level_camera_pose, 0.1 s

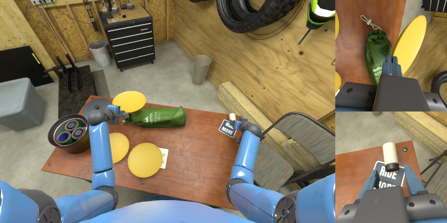R 449 798 490, 11 73 67, 99 0 -17, 58. L -266 678 486, 15 73 67, 16 -68 71, 2. Base. Head 0 54. Camera 875, 0 81 59, 100 0 0
R612700372511573567599500483058 L433669372515573567516432571002 B500500500 E500500

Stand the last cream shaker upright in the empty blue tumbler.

R613705375 L433669372515573567516432571000
